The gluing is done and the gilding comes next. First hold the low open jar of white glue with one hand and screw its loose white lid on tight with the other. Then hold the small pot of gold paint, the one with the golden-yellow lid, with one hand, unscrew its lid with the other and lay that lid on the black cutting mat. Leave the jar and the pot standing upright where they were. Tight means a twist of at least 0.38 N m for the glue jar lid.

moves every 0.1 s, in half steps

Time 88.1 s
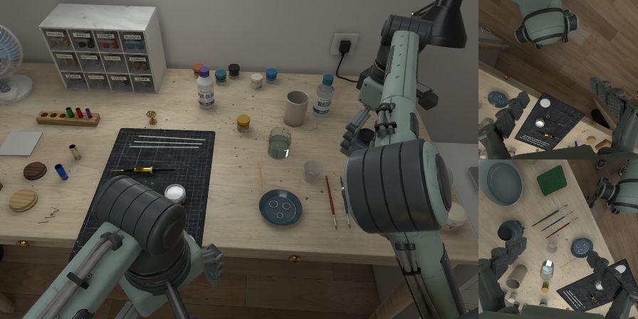C548 R572627382500600500425500434116e541565303 L481621292500600500425500434116e441576219

R500500500500500500462 L500500500500500500460
R509506516503496489500 L493508508506492494500
R521514541505488472500 L479522521515478485500
R527520577507474448500 L461540538524460473500
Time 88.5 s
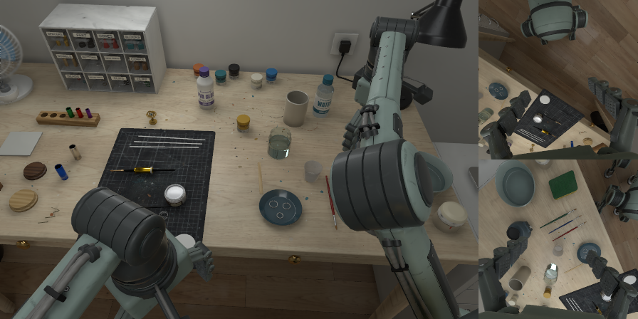C548 R575629388514599503430512429109e539568305 L478625295507599508433511426107e438578217

R534524609510462423500e433578549 L449552552532444459500
R524520629509450410500e426598548 L442560560534436446500
R505512635506442408500e427614545 L438562562531436441500
R481504634501440408500e434620537 L438562562526440435500
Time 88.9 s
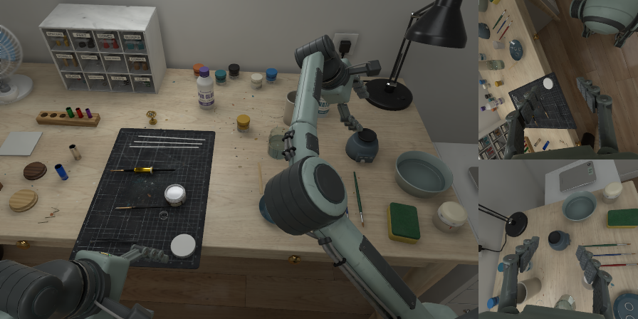C548 R579633416567570524483546413078e525588317 L466638308534585540485547413076e425595204

R460498633498438410500 L438560562523444430500
R437492625492438413500 L436560561519448423500e465600462
R420488616491442414500 L436558561515454421500
R408482606491444414500 L436560561513460417500
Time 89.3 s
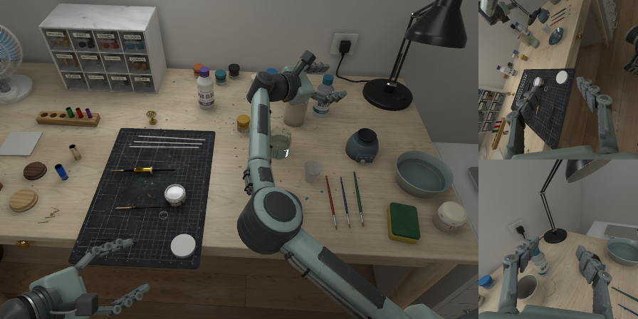C548 R567631440581528551541534416078e515614323 L454649320553557563539550422076e417617197

R401476597491448414500e485600511 L436560561509468414500
R403470577493458422500e495584512 L442554556506476421500
R417470556495470434500e501566511 L455542546505486435500e502624529
R428468543497476442500e506552510 L464536538505492444500e513634532
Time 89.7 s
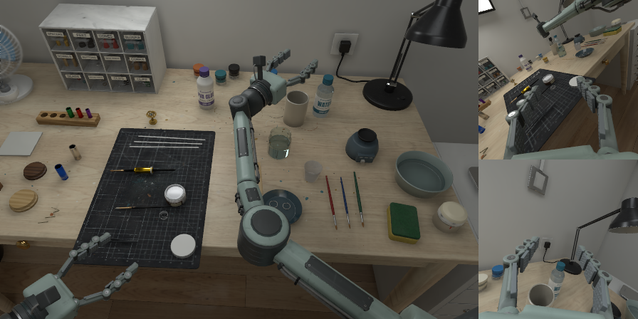C548 R544625458564485575575490434078e514632327 L441662333563516576574516435076e415643202

R425456542500476438500e511550515 L474536540503492452500e521620534
R412438543503478423500e519554522 L500532548504494466500e525598545
R397424537507480409500e527552528 L519526551503498480500e526574547
R389416528510486403500 L525520541501498490500e521550538
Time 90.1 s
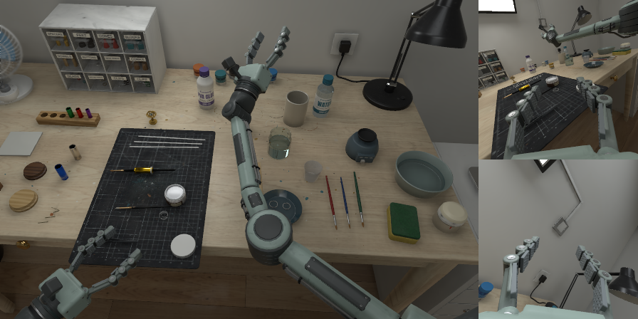C548 R524610466533453582564448444078e518642331 L441669343563500578578500437076e420664211

R388414517514494398500 L520510528501498497500e514530524
R391420506521500394500 L512504514
R394434500525506392500
R400448494529512392500
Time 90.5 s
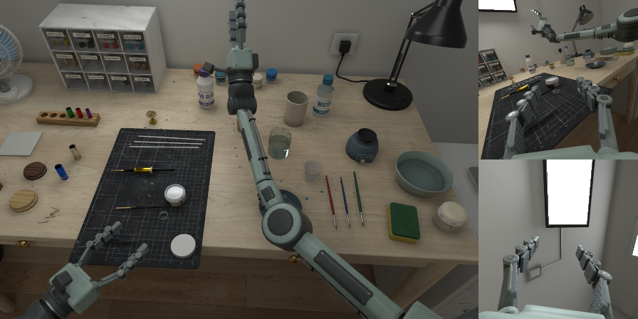C548 R503596467494433574517427434078e528647340 L443670345563500578578500437076e422668214

R409466489533516395500
R419486486538518396500
R427502484542518399500
R434518484546516401500
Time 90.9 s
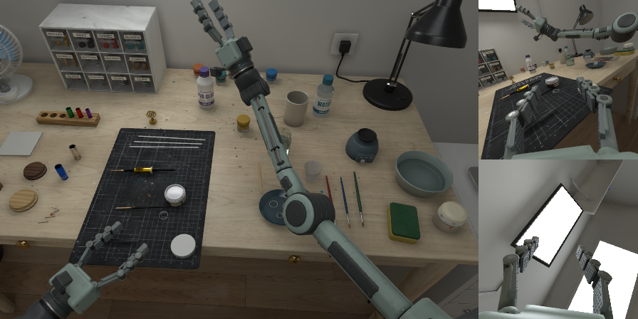C548 R485592464450436559458458419078e540648348 L443670345563500578578500437076e422668214

R439532481550514401500e546472525
R445548476553510402500e539476520
R444560465556504404500e537478521
R442572454557494406500e530476513
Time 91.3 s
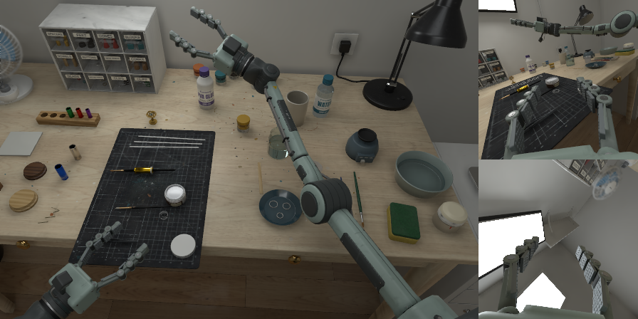C548 R470605457414470542449539423078e549643353 L443670345563500578578500437076e422668214

R439582440557486409500
R439588424556476411500
R445590414553468415500
R452588406547464421500
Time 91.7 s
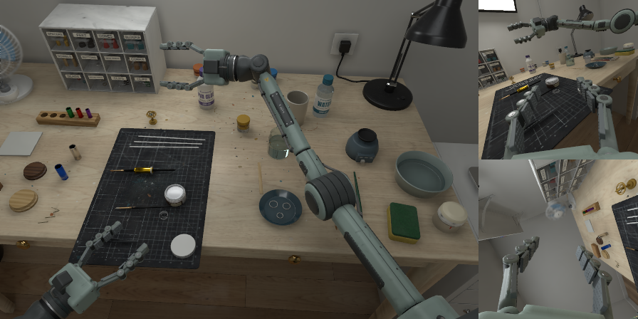C548 R458624440404518522504584446078e551640354 L443669345563500578578500437076e421669214

R457588398543458425500
R467588392539454430500
R480584390535450432500
R491582386532446430500
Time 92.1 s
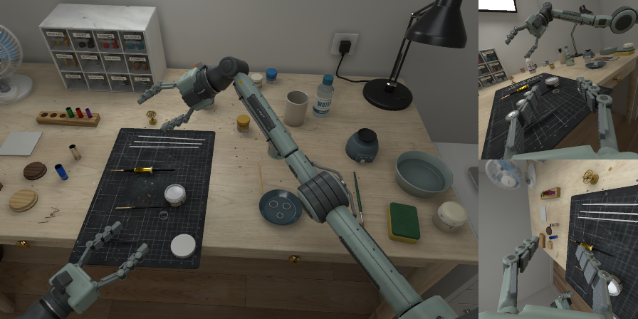C548 R452644417422562503561578483078e546639352 L443670345563500578578500437076e421669214

R505576382531442428500
R523572382529440424500
R539564389526440424500
R548546402521444427500
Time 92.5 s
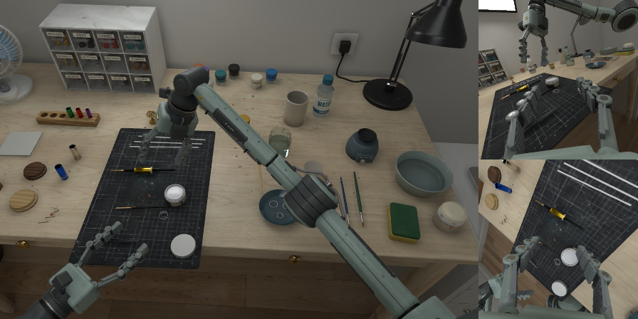C548 R458659393468595496590532531078e540637348 L443670345563500578578500437076e421669214

R548530423515454437500
R539516446509468454500
R527508467504480470500
R513502482502488483500
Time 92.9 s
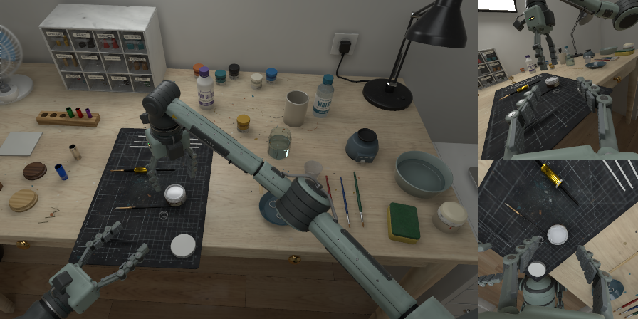C548 R465663383498600500586501551078e535636346 L443670345563500578578500437076e421669214

R504498491
hold
hold
R500500500
hold
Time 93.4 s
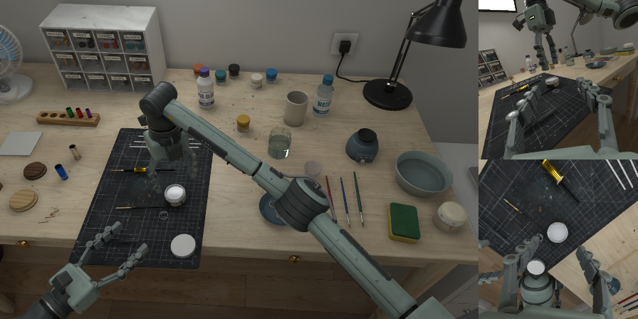C548 R466663383500600500586500552078e534635345 L443670345563500578578500437076e421669214

R498508501500500500496
R494524506
R489544509
R489558509
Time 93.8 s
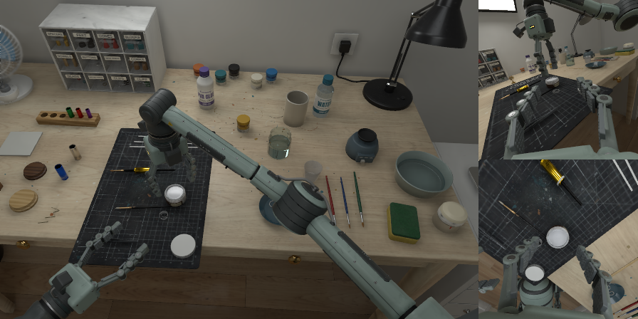C548 R464668384500600500586500552078e534637345 L443670345563500578578500437076e421669214

R491558505
R497544502
R500528500
R500514500
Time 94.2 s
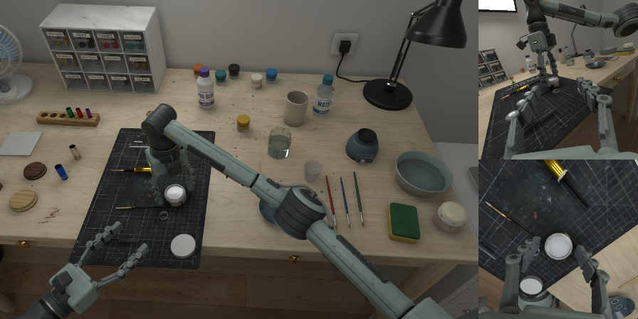C548 R463678384500600500586500552074e534643345 L443670345563500578578500437076e421669214

hold
hold
R500498500500500500471
hold
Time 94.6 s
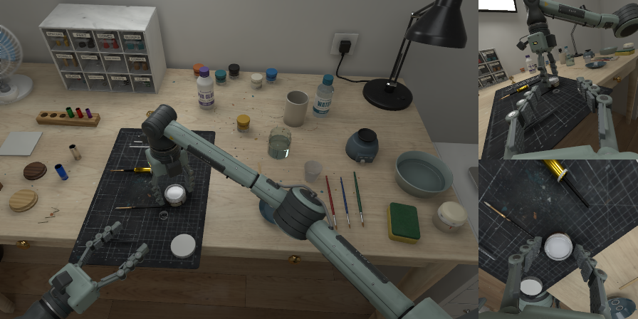C548 R463678384500600500586500552069e534643345 L443670345563500578578500437076e421669214

hold
hold
hold
hold
R500500500500500500494
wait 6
R498476497
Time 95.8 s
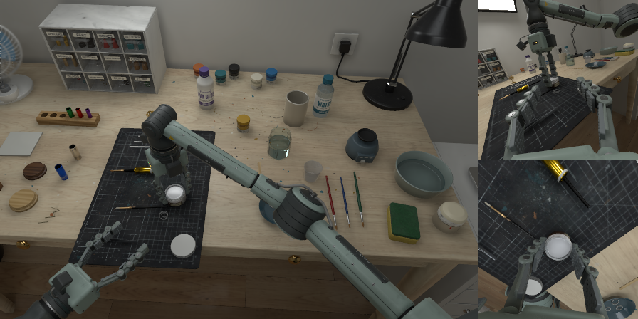C548 R463678384500600500586500552050e534643345 L443670345563500578578500437076e421669214

R496448489
R490422478500498500500
R482412469500494500500
R471426445499488498500
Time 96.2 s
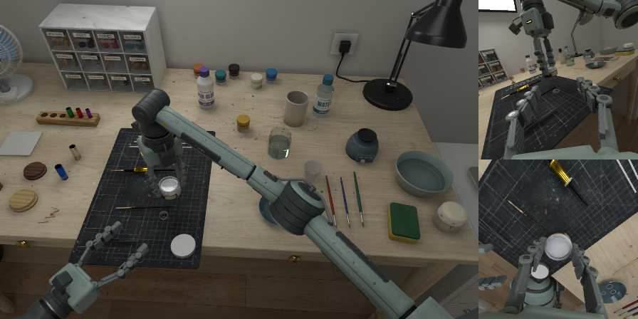C548 R462666381500600500585500553050e531633343 L443670345563500578578500437076e421669214

R461452423499480498500e479470479
R454480414500474500500e482486485
R451496408500472500500e481494483
R452502410498474501500e479492482
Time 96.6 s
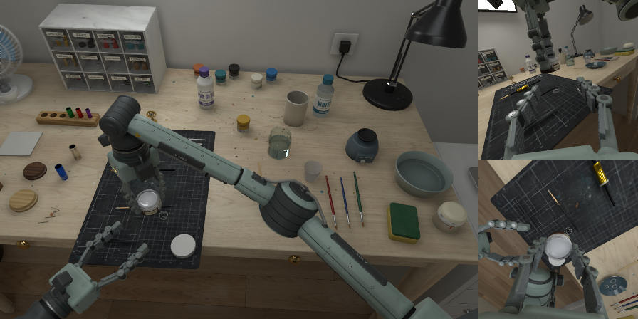C548 R452657362500600501574499568050e526629339 L443670345563500578578500437076e421669214

R458502416498476501500e484484484
R468504438498480501500e488482486
R479502459497486499500e493484488
R489500481e496488493
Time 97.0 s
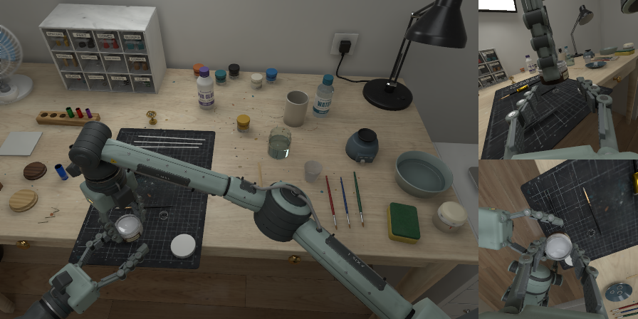C548 R445658347501600500563500578050e523626335 L443670345563500578578500437076e421669214

hold
hold
hold
hold
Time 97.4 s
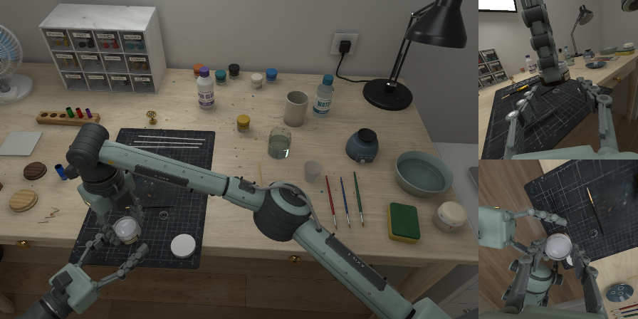C548 R444658347501600499562500578050e523625335 L443670345563500578578500437076e421669214

hold
hold
hold
hold
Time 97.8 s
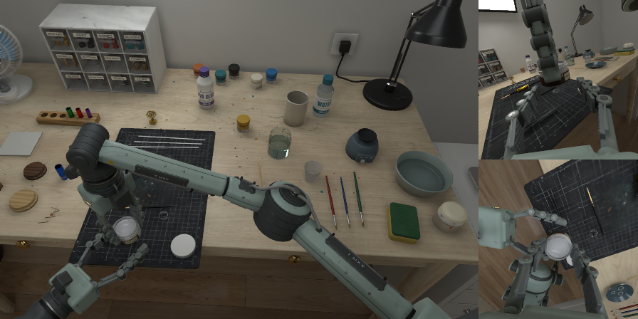C548 R444658347501600499562500578050e523625335 L443670345563500578578500437076e421669214

R500512500501500502500
R500526500e514506513
R500530500e513504511
R500522500
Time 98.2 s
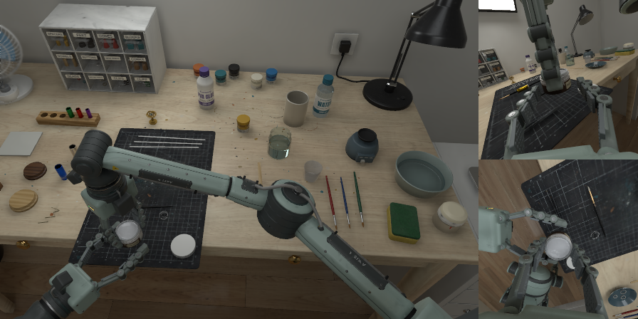C548 R444662347500600500562500578050e525626337 L443670345563500578578500437076e421669214

R500512500500502500500
hold
hold
L500500500500500500460
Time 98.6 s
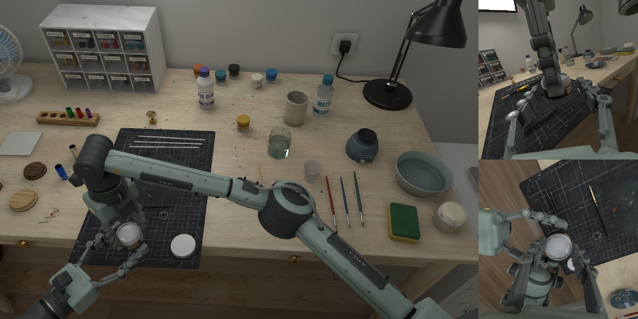C548 R444664347500600500563500578050e525627337 L443670345563500578578500437076e421669214

L500500500500500500460
L500500500500500500460
L500500500500500500460
L500500500500500500460
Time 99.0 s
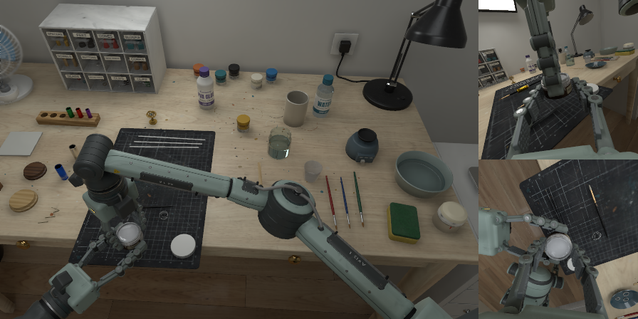C548 R444664347500600500563500578050e525627337 L443670345563500578578500437053e421669214

L500500500500500500460
R500500500 L502500499500500500490
L502500499500500500490
R500500500501500502518 L502500499500502500490
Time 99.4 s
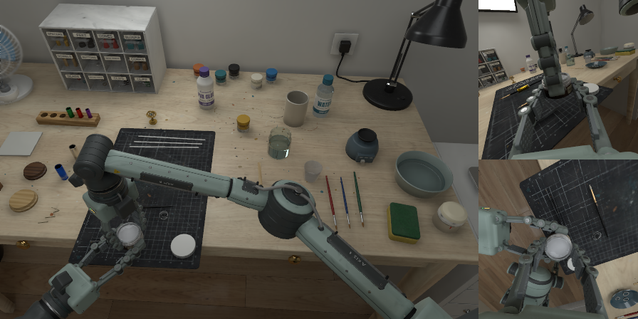C548 R444664347500600500563500578050e525627337 L443670345562500578578500438050e421669214

hold
hold
hold
hold
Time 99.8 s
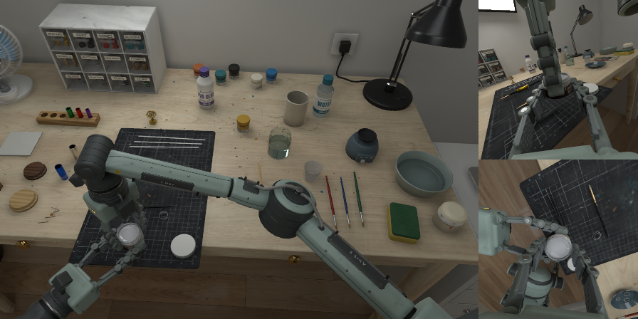C548 R444664347499600500563500577052e526627338 L443670345563500578578500437050e421669214

hold
hold
hold
hold
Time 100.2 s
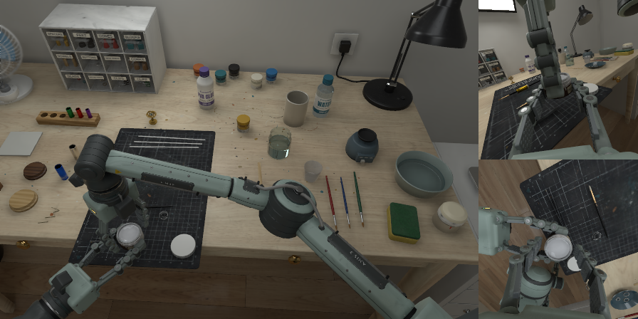C548 R444664347499600500563500578068e526627338 L443670345563500578578500437050e421669214

hold
hold
R500476500e497474495
R503452501500492500514e495456491
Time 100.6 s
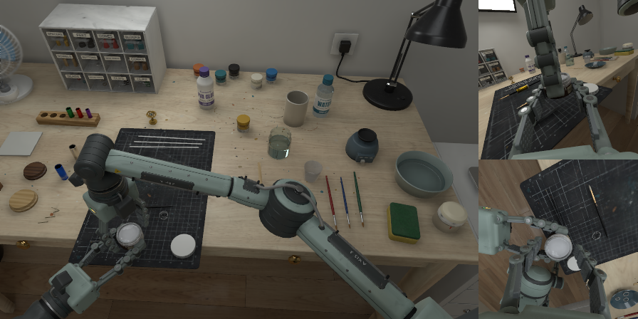C548 R444663347499600500563500578068e526625337 L443670345563500578578500437050e421669214

R514448501500462500500e512454500 L500498500
R529464502502428499500e529464516
R537482505502406499500e539472524
R538496502499396498500e542484527
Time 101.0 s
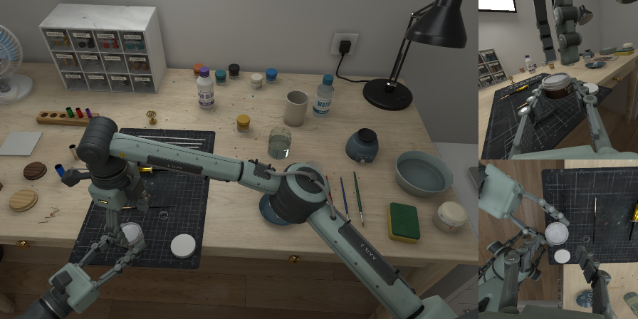C548 R450654347499600501520499598081e531617340 L443670345563500578578500437050e421669214

R540502503499394498500e545486527
R540504503500392500500e545492527
R540504503500392500500e541496525
R541504504501392497500e541490520
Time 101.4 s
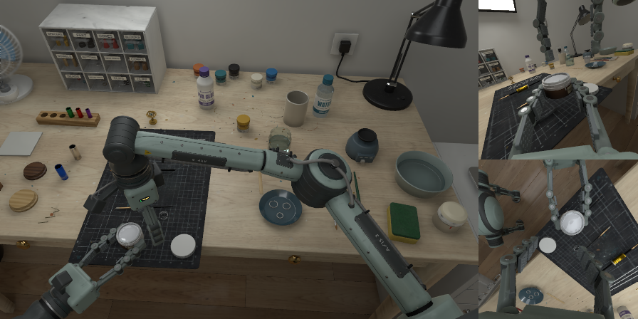C548 R458654348499600501442499581082e541615346 L443670345563500578578500437050e421669214

R541502504501394497500e540494519
R539504504499394498500e540504519
R534510504499392498500e533514518
R529518502499392498500
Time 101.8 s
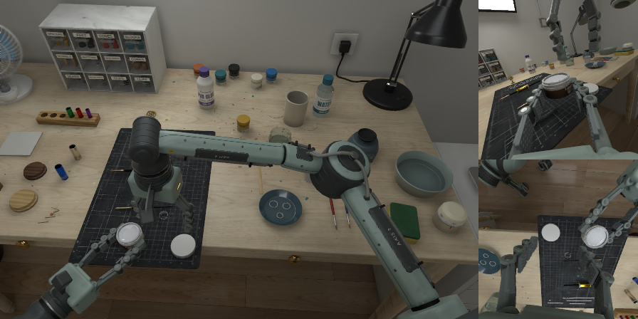C548 R466655349499600501403499523082e550616351 L443670345563500578578500437050e421669214

R521528500499394498500
R514536501500396500500
R510538501500406500500
R507532501500420500500
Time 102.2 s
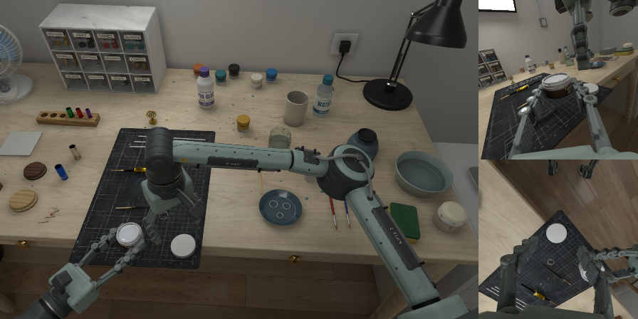C548 R471663349499600500421499439082e554622354 L443670345563500578578500437050e421669214

R506522499502444499500
R504512500502466499500
R503506501500482500500
hold
